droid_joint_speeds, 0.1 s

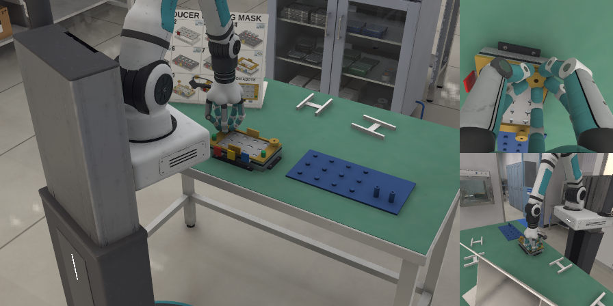R joints -24 26 131 0 23 47, 410 154 53, 0 0 -100, 91 -40 0, 20, tips 0 -18 146, 17 -6 146, 12 13 146, -10 16 146, -19 -5 146. Torso joints 715. Base. Camera -474 -977 919, 52 65 -56, 78 -63 -1

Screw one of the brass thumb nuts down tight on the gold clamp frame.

[0.00, 0.00, 0.00, 0.00, 0.00, 1.98, 0.97, 0.000, 0.000, 0.000, 0.000, 0.000, 0.000, 0.000, 0.000, 0.000, 0.000, 0.000, 0.000, 0.000, 0.000, 0.000, 0.000, 0.000, 0.000, 0.00]
